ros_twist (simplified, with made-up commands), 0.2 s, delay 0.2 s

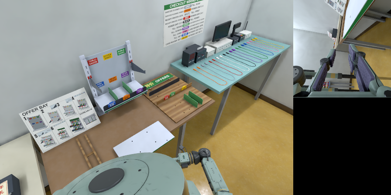R 515 -147 46, -4 100 -9, 19 -8 -98, 32. Base. Camera 47 -69 983, 75 -1 -66, -5 -100 -5

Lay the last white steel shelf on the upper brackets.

twist: {linear: {x: 0.121, y: 0.002, z: -0.050}, angular: {x: 0.25, y: 0.28, z: -1.10}}
gripper: {position: 0.032}
cmd_vel: {linear: {x: 0.000, y: 0.000}, angular: {z: 0.00}}
